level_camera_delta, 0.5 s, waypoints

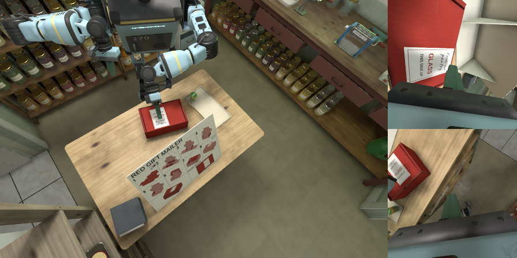R -319 755 615, 8 94 -32, -99 11 9, 0. L -85 826 425, 25 69 -68, 22 -72 -66, 0. Base. Camera 950, 9 91 40, 99 -10 0

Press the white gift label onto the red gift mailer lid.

R500500500500500500500 L506532483502501501500 B500500500
